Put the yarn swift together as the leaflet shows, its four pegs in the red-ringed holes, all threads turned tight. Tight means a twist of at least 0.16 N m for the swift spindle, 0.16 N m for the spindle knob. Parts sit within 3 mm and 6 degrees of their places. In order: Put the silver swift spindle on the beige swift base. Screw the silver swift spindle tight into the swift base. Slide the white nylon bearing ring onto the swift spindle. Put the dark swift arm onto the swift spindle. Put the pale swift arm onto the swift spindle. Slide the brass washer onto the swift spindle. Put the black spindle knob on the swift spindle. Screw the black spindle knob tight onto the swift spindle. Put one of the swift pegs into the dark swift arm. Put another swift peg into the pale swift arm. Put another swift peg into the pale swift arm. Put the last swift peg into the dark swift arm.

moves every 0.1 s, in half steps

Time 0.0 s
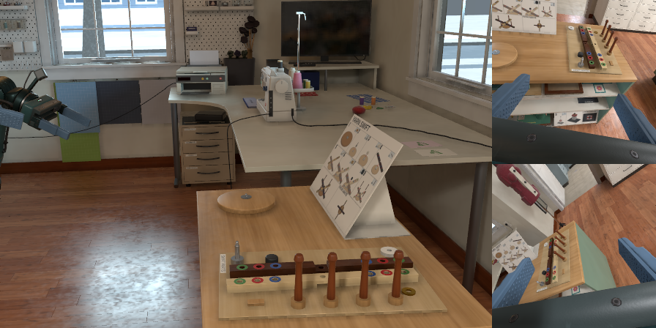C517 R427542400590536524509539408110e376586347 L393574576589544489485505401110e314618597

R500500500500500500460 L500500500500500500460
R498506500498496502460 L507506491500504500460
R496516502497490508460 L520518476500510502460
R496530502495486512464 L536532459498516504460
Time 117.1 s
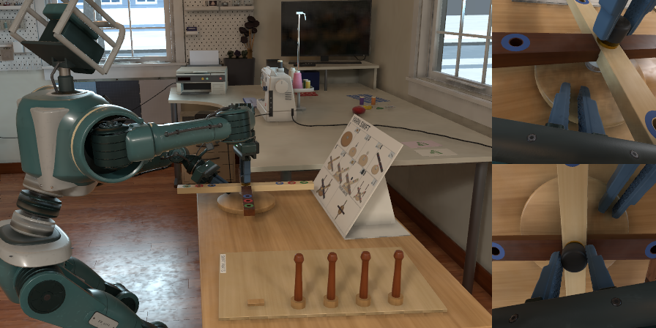C517 R496638655500600500484500599031e489575580 L485651669581551471466500406012e367637685

R502500500502612500500
R502500500502614500500
R502500498502612500500e500488500
R502500498502612498500
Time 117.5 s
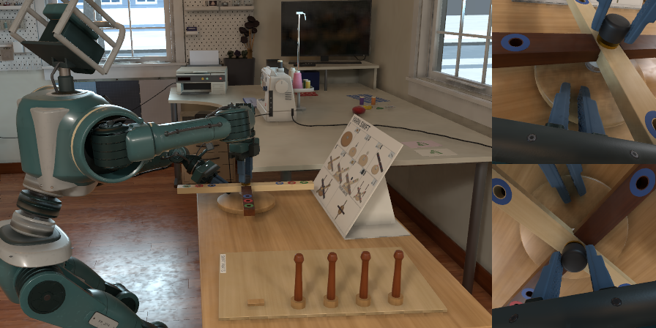C517 R496638655500600500562500579031e489574581 L485651669581551471466500406012e367637685

R502500498502612498500
R502500498502614498500
R502500498502612498500
R502500498502610498500
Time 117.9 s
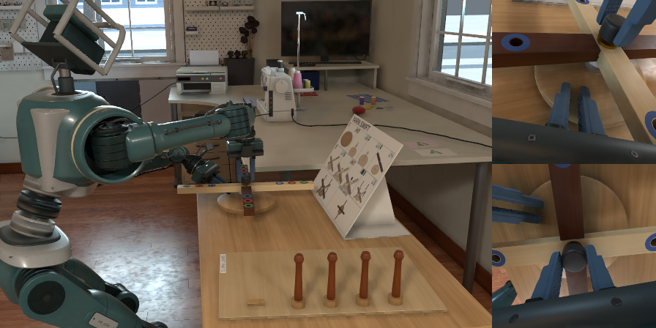C517 R496638655500600500600500507031e489573581 L485651669581551471466500406012e367638685

R500500498502612498500
R500500498502612498500
R500500498500612500500
R500500498500612500500
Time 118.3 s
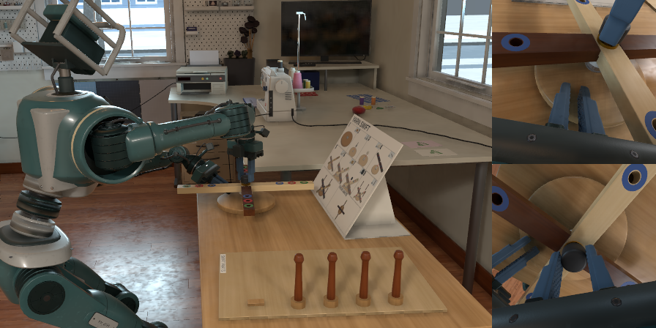C517 R496638655500600500580500440031e489572581 L485651669581551471466500406012e367638685

R500500498500612500500
R500500498502612500500
R498500498502612500500
R498500500502612500500
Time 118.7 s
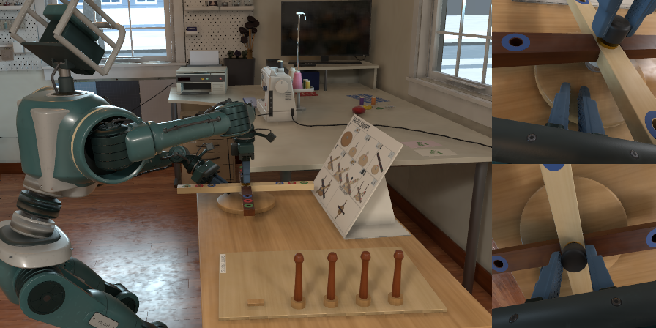C517 R496638655501600500499500400031e489571581 L485651669581551471466500406012e367638685

R498500500502610500500
R498500500502612500500e498486500
R498500500502612500500
R500500500504612500500
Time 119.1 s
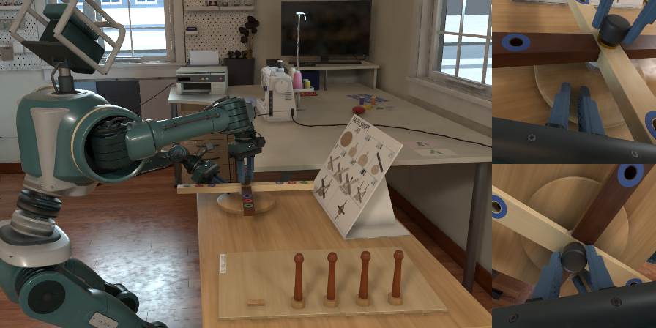C517 R496638654500600499426499433031e488569582 L485651669581552471466500406012e367637685

R500500502504604500500
R500500502502566500500
hold
hold
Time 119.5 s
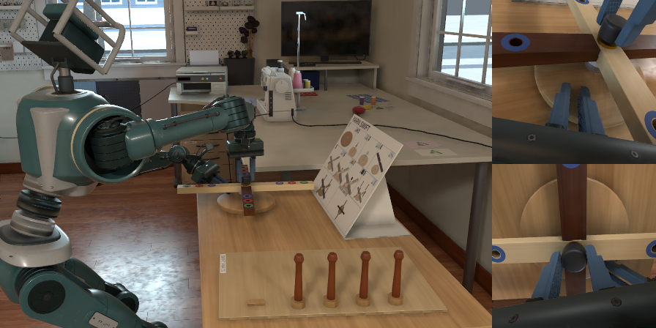C517 R496638654500600499403500477031e488569582 L485651669581551471466500406012e367637685

hold
R500500502502500498510
hold
R502500500500500500500
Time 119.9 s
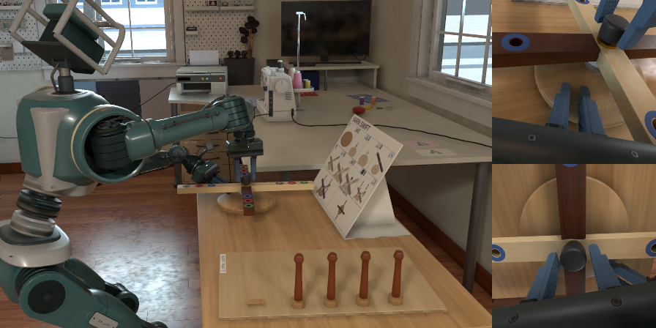C517 R496638655500600500403500477041e488568581 L485651669581551471466500406012e367637685

hold
R500502500500476500500
R500502500498432500500
R500502500498400500500
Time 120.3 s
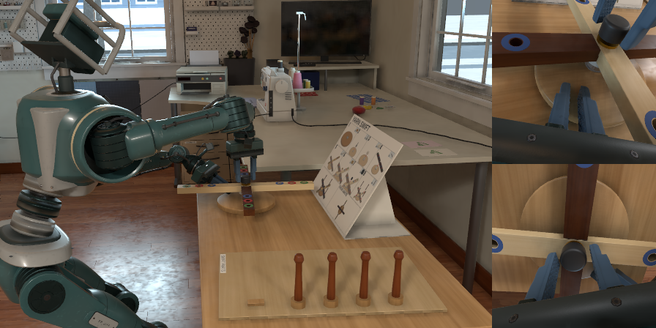C517 R496638655500600500407500464041e488569581 L485651669581551471466500406012e367637685

R500502500498390500500
R500502500498388500500
R502502500498388500500
R502500500498388500500
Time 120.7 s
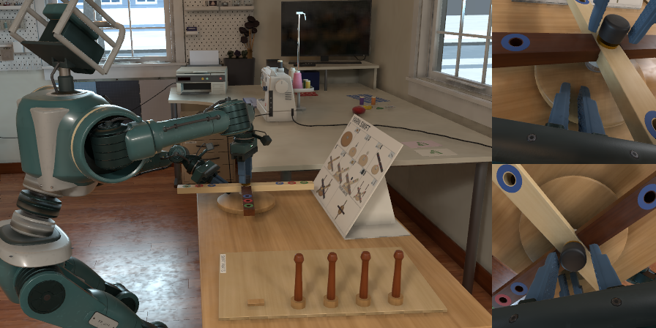C517 R496638654500600499462500408041e489571581 L485651669581551471466500406012e367637685

R502500500498388502500
R500502500498388502500
R500502502498388500500
R500500502498388500500
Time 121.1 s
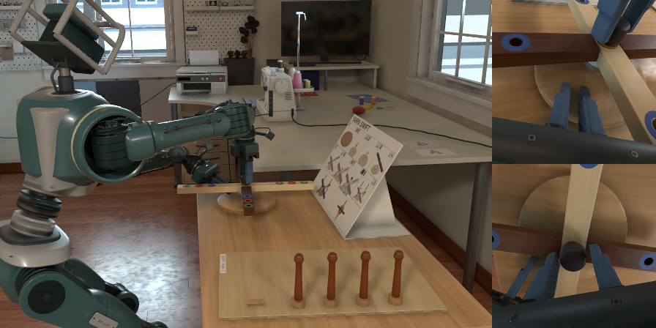C517 R496638654500600499551499414041e489572581 L485651669581551471466500406012e367637685

R500500502498388500500
R502502500500390500500
R502502500498390502500
R500500500498390502500
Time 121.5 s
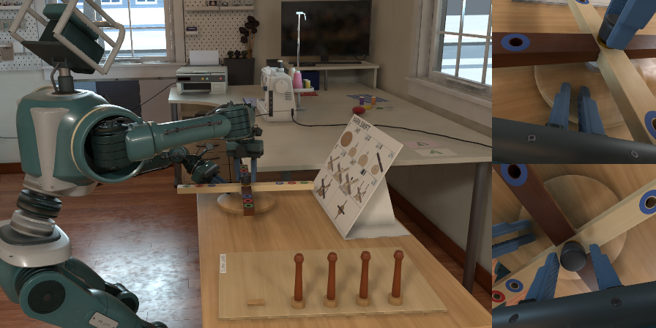C517 R496638654500600499598499479041e489574581 L485651669581551471466500406012e367637685

R498500502498388500500
R500502500498388500500
R500502500498390500500
R502502500498388502500
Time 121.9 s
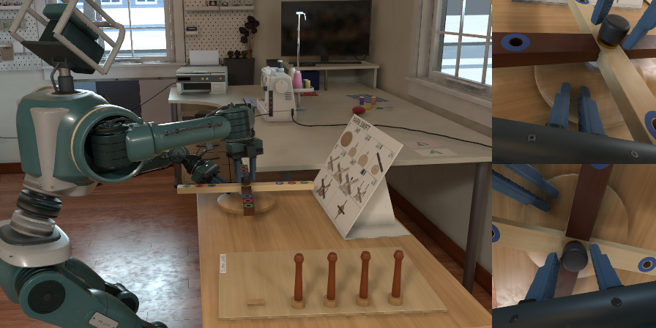C517 R496638655501600499582500558041e489575581 L485651669581551471466500406012e367637685

R502500500498388502500
R500500502498388500500
R500500500500388500500
R500502500498388500500e500496500
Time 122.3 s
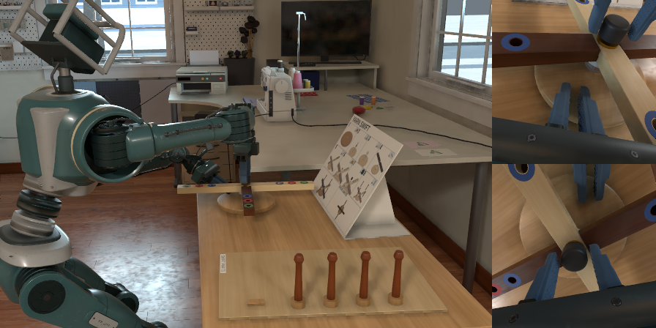C517 R496638655501600500512500599041e490575580 L485651669581551471466500406012e367637685

R502502500498388500500
R500500502498388500500
R500500500498388502500
R500502500498388500500
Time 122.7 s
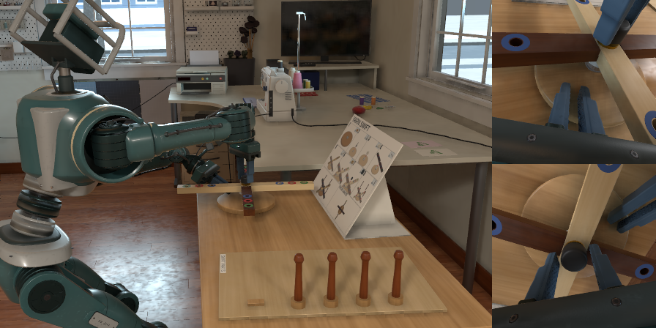C517 R496638655500600500435500576041e490575580 L485651669581551471466500406012e367637685

R502502500498390500500
R500502500498414500500
R500500500498456500500
R500500502
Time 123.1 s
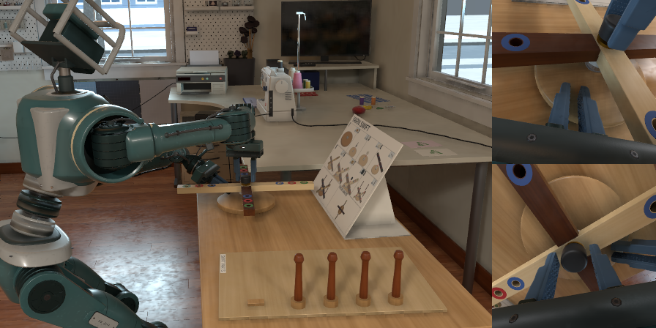C517 R496638654501600500404501526041e490576580 L485651669581551471466500406012e367637685

hold
R500502500500502500460
hold
hold
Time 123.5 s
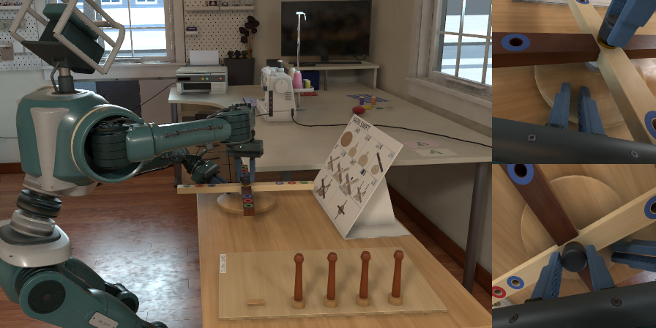C517 R496638654501600500404501527031e490576580 L485651669581551471466500406012e367637685

hold
hold
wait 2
R500502502502546500500
R500502502502590500500
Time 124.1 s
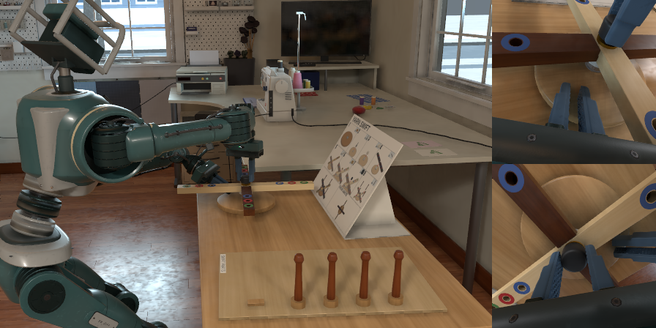C517 R496638654501600500412501547031e490576580 L485651669581551471466500406012e367637685

R500502500502610500500
R502502500502612500500
R502502500502612500500
R502502500502612500500
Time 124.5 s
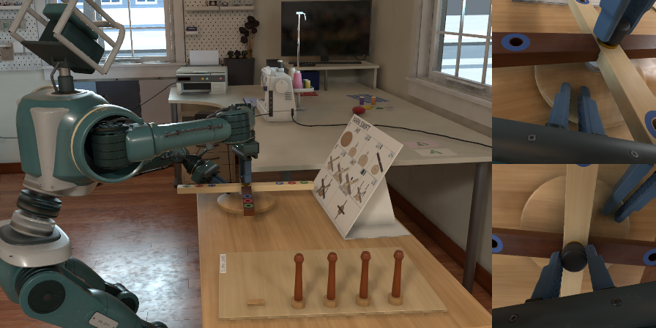C517 R496638655501600499475501597031e489576580 L485651669581551471466500406012e367637685

R502502500502612500500e500492498
R502502500502612500500
R502500500502612500500
R502500500502612498500
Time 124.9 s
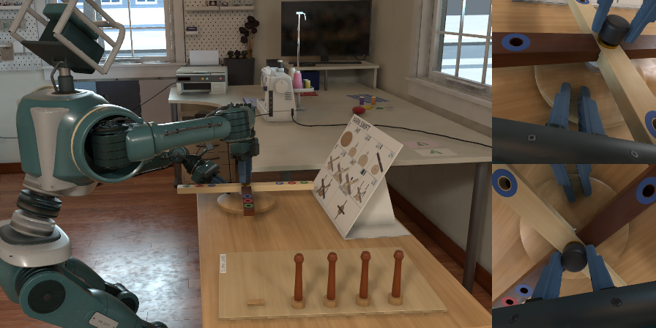C517 R496638655500600499554501584031e489575581 L485651669581551471466500406012e367637685

R502500500502612498500
R502500498504610498500
R502500498504610498500
R502500498502612498500
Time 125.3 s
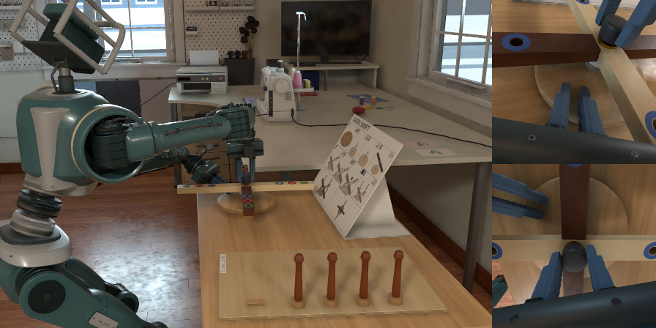C517 R496638655500600500598500518031e489574581 L485651669581551471466500406012e367637685

R502500498500612500500
R500500498500612500500e498486500
R500500498502612498500
R500500498502610498500
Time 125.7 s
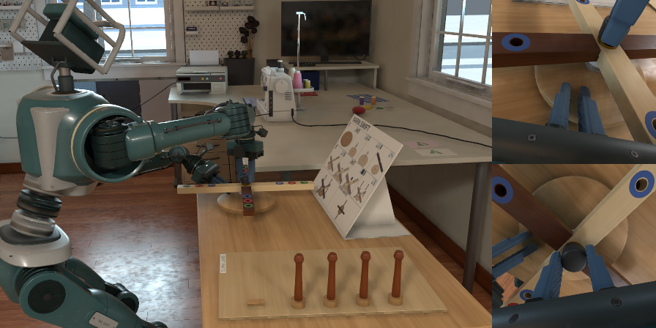C517 R496638655500600500579500439031e489572581 L485651669581551471466500406012e367637685

R500500498500610500500
R500500498500610500500
R500500498500612500500
R498500500502612500500
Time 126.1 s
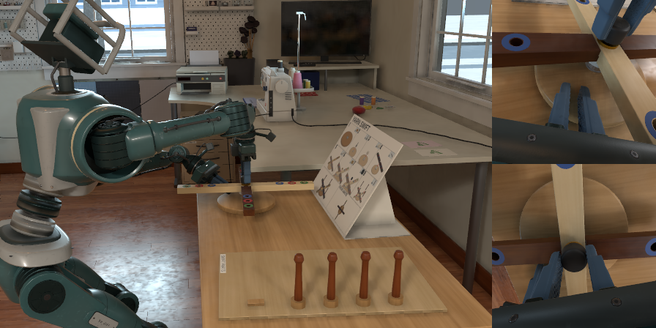C517 R496638655500600500510499401031e489571581 L485651669581551471466500406012e367637685

R498500500502612500500
R498500500502612500500
R498500500502612500500
R500500500502612500500
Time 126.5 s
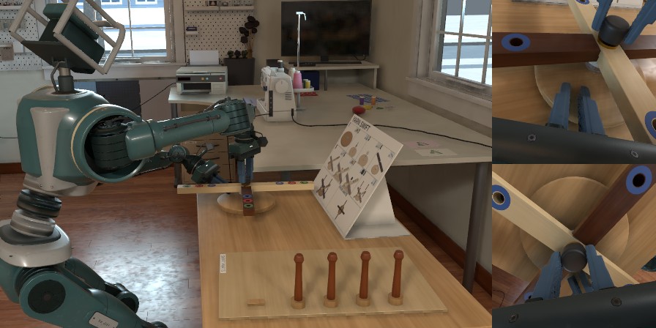C517 R496638654501600499434500425031e489570581 L485651669581551471466500406012e367637685

R500500500504612500500
R500500502504604500500
R500500502502564500500
R500500502500524500500
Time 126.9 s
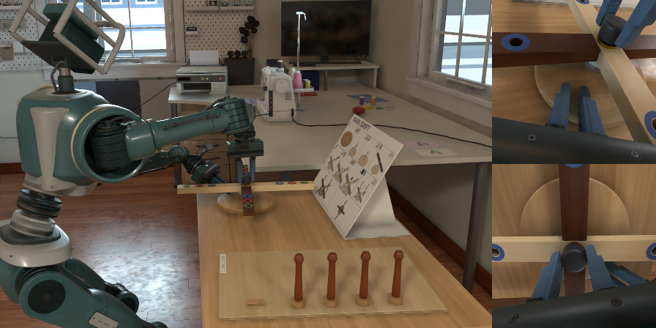C517 R496638654500600499403500475031e488569581 L485651669581551471466500406012e367637685

hold
hold
R500500502502500500510
hold
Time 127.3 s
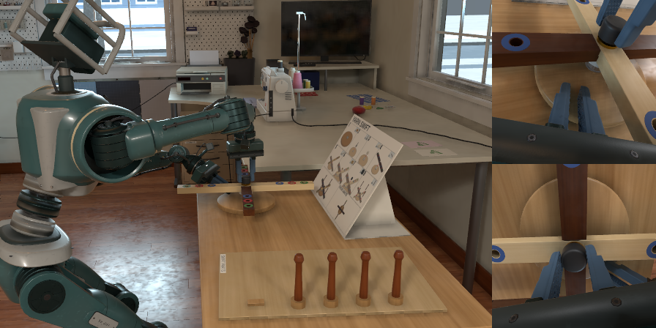C517 R496638655500600500403500476035e489569581 L485651669581551471466500406012e367637685

hold
hold
R502502498498492500500
R502502498498454500500
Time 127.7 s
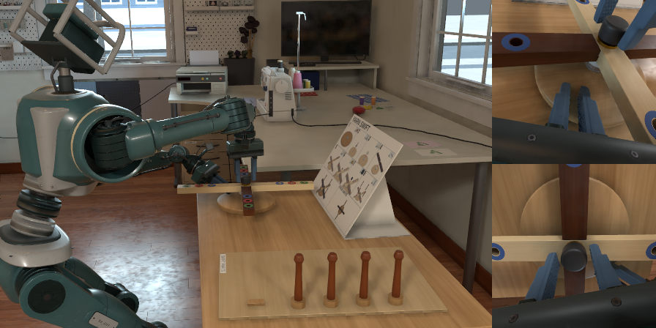C517 R496638654500600500405500470041e489569581 L485651669581551471466500406012e367637685

R500502500498414500500
R500500500498392500500
R500500502498388500500
R502500502500388500500
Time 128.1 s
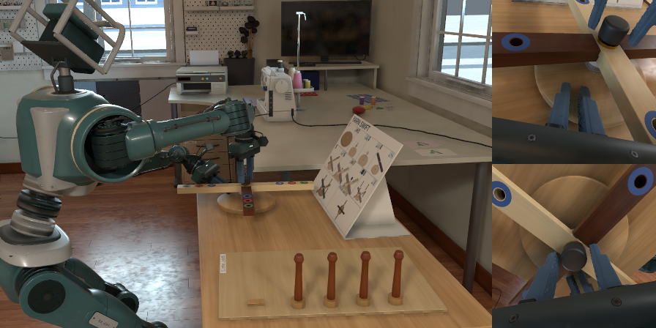C517 R496638655500600500453500412041e489571581 L485651669581551471466500406012e367637685

R502502500498388500500
R502502500498388500500
R500502500498388502500
R500502500498388502500e500500498
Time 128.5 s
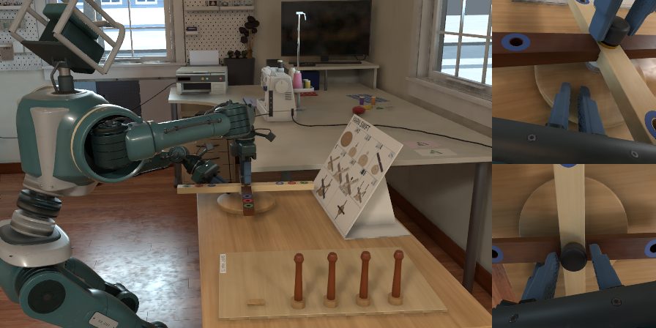C517 R496638654500600499533500406041e489572581 L485651669581551471466500406012e367637685

R500500500498388500500
R500500502500388500500
R500502502498388500500
R502502500498388500500
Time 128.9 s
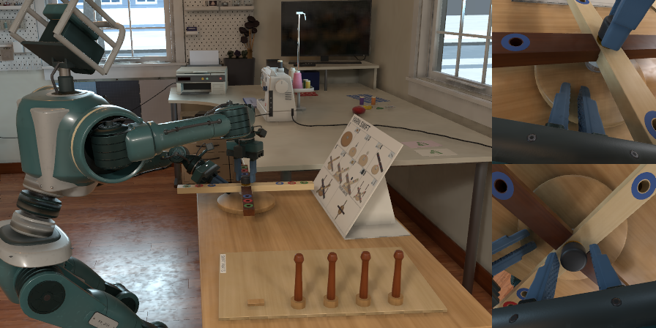C517 R496638655501600499592499461041e489573581 L485651669581551471466500406012e367637685

R500500500498388500500
R500500500498390500500
R500502500498388502500
R500502502498388502500
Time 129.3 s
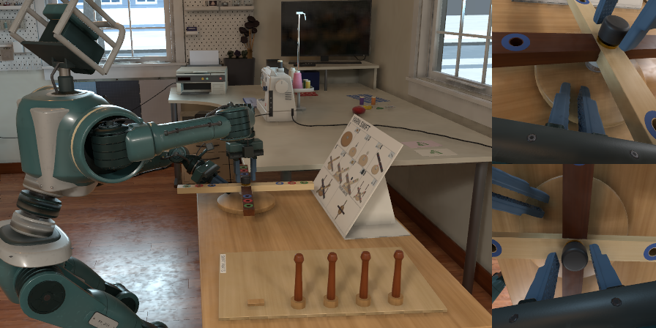C517 R496638654500600499591500541041e489574581 L485651669581551471466500406012e367637685

R502502500498388500500
R500500500498388500500
R500500500498388500500
R500500502498388502500
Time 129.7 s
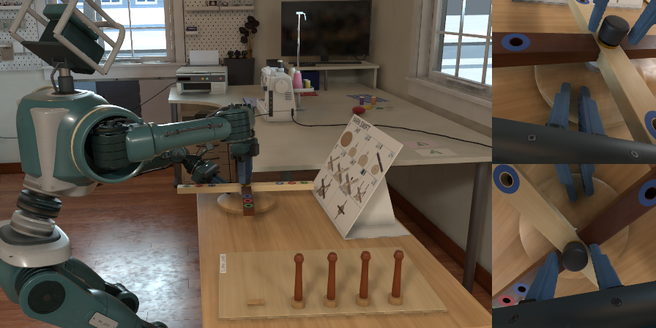C517 R496638654501600500532500595041e489575580 L485651669581551471466500406012e367637685

R502502500498388502500
R502502500498388500500
R500502500498388500500
R500500502498390500500
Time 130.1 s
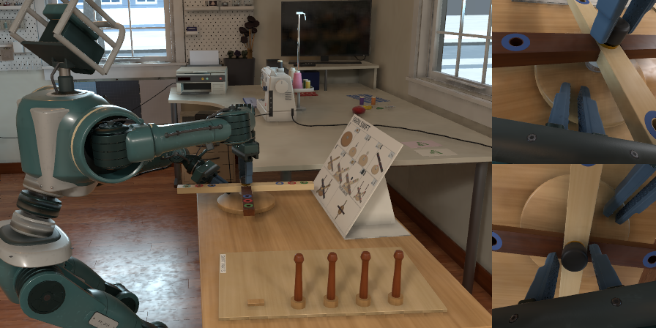C517 R496638654501600500452501588041e490576580 L485651669581551471466500406012e367637685

R500502502498388500500
R500502500498388502500
R500500500498396502500
R502500500500434500500
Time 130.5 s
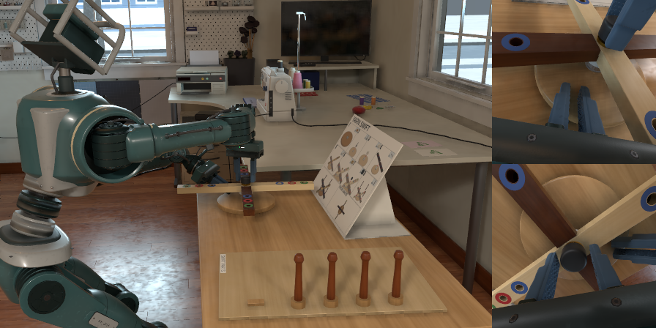C517 R496638655500600500404500530041e490577580 L485651669581551471466500406012e367637685

hold
hold
R500500502500500500460
hold
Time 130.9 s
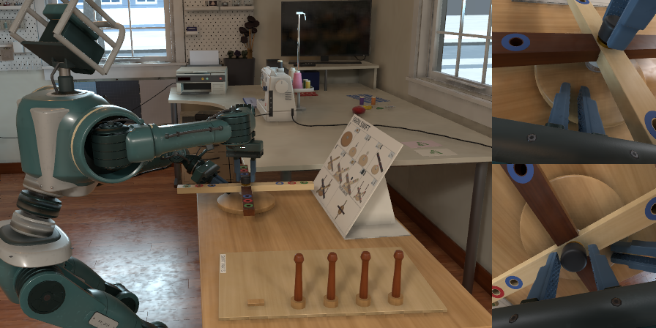C517 R496638655500600500403500525033e490577580 L485651669581551471466500406012e367637685

hold
R500502500
hold
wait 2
R500502500500546500500e498490504
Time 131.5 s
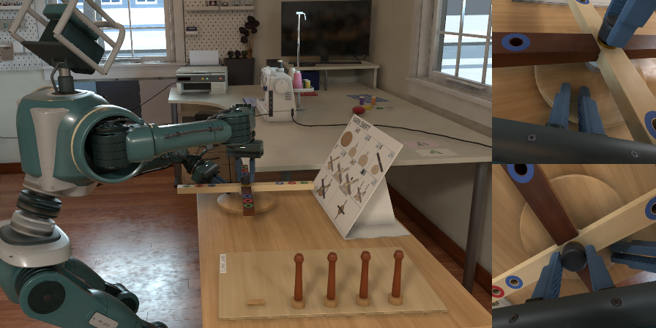C517 R496638655500600500404500528031e490577580 L485651669581551471466500406012e367637685

R500502500500592500500
R500502500500612500500
R500502500502612500500
R500502500502612500500
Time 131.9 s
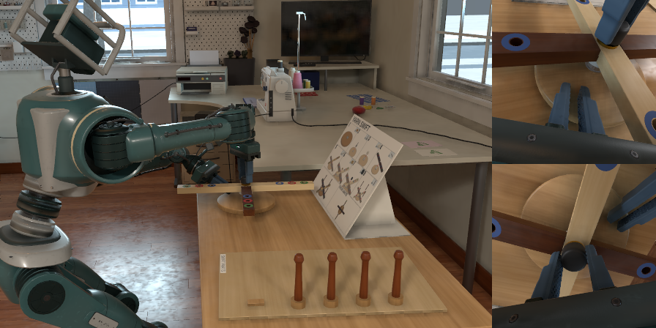C517 R496638655500600500455500589031e489575580 L485651669581551471466500406012e367637685

R500502500502612500500
R500502500502612500500
R500504500502612500500
R500504500502612500500
